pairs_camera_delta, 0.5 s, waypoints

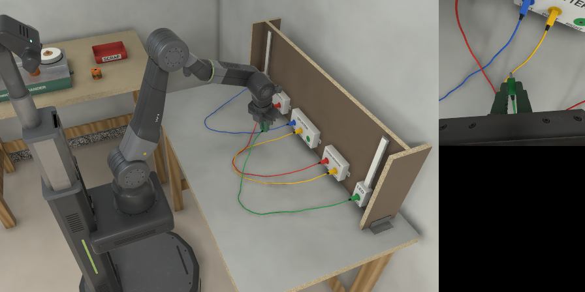R 177 -73 1492, 15 59 80, 75 46 -48, 12. Base. Camera 1902, 0 -73 -68

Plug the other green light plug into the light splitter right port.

position x=+108 y=+45 z=-9 rotation rx=-0.4 ry=+18.4 rz=+16.9 grip=-12 | base forward=+0 left=+0 turn_left=+0.0
